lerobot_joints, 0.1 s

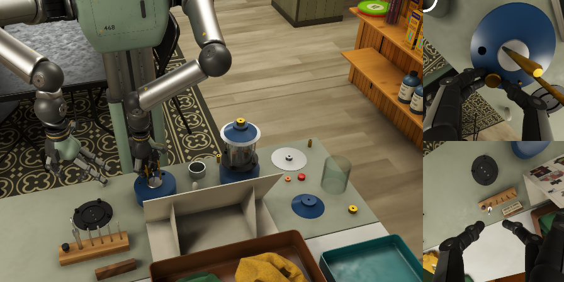R joints 112 35 -125 96 -67 16 79, 563 -239 310, 0 -1 -100, 35 94 -1, 32, tips 0 -26 145, 23 103 129, 0 24 146, -23 103 129. L joints 75 4 -118 100 -63 -20 -34, 346 -21 84, 0 -1 -100, 78 -63 1, 30, tips 0 24 145, 23 -23 147, 0 -23 147, -23 -102 130. Torso joints 903. Base. Camera 1524 -75 1146, -75 19 -63, 26 96 -2
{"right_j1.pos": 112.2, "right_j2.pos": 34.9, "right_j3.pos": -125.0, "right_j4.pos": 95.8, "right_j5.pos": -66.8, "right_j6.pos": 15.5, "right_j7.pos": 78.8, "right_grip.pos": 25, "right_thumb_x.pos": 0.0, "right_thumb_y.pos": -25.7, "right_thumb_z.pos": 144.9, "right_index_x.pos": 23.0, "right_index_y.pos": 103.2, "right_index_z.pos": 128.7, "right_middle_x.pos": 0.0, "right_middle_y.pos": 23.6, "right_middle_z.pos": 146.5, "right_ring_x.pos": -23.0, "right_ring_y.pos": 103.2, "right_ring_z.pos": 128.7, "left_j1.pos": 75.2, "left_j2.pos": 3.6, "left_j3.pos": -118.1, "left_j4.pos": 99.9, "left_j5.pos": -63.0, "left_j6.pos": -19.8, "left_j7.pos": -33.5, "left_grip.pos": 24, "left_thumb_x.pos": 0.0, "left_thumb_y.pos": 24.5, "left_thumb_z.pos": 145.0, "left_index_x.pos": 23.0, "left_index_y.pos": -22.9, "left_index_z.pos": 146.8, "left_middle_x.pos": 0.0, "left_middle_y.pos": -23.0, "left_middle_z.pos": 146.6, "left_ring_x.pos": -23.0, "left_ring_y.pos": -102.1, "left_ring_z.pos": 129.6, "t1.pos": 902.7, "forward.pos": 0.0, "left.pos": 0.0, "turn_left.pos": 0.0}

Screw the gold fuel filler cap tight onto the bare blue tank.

{"right_j1.pos": 112.3, "right_j2.pos": 34.9, "right_j3.pos": -125.0, "right_j4.pos": 95.8, "right_j5.pos": -66.8, "right_j6.pos": 15.6, "right_j7.pos": 78.8, "right_grip.pos": 25, "right_thumb_x.pos": 0.0, "right_thumb_y.pos": -25.4, "right_thumb_z.pos": 145.4, "right_index_x.pos": 23.0, "right_index_y.pos": 103.3, "right_index_z.pos": 128.9, "right_middle_x.pos": 0.0, "right_middle_y.pos": 23.7, "right_middle_z.pos": 146.4, "right_ring_x.pos": -23.0, "right_ring_y.pos": 103.3, "right_ring_z.pos": 128.9, "left_j1.pos": 75.0, "left_j2.pos": 4.1, "left_j3.pos": -117.5, "left_j4.pos": 99.9, "left_j5.pos": -63.1, "left_j6.pos": -20.0, "left_j7.pos": -23.1, "left_grip.pos": 9, "left_thumb_x.pos": 0.0, "left_thumb_y.pos": 19.5, "left_thumb_z.pos": 145.1, "left_index_x.pos": 23.0, "left_index_y.pos": -16.9, "left_index_z.pos": 146.8, "left_middle_x.pos": 0.0, "left_middle_y.pos": -18.0, "left_middle_z.pos": 146.6, "left_ring_x.pos": -23.0, "left_ring_y.pos": -102.7, "left_ring_z.pos": 129.7, "t1.pos": 902.1, "forward.pos": 0.0, "left.pos": 0.0, "turn_left.pos": 0.0}
